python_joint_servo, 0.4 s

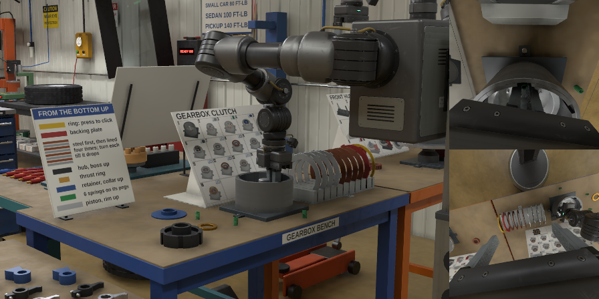R joints 163 20 -124 123 -47 55 -166, 356 -149 1272, 0 0 -100, 0 100 0, 110. L joints 93 10 -116 108 -65 -5 84, 440 87 867, 0 0 -100, -98 22 0, 11. Torso joints 762. Camera -720 1420 1268, 71 -69 -16, -70 -71 0
right.servo_j([2.849, 0.347, -2.159, 2.144, -0.815, 0.956, -2.898])
right.gripper.move(0.110)
left.servo_j([1.627, 0.171, -2.027, 1.891, -1.128, -0.083, 1.470])
left.gripper.move(0.011)
torso.move(0.762)

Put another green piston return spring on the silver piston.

right.servo_j([2.850, 0.347, -2.159, 2.142, -0.816, 0.958, -2.900])
left.servo_j([1.627, 0.172, -2.026, 1.891, -1.129, -0.083, 1.470])
left.gripper.move(0.027)
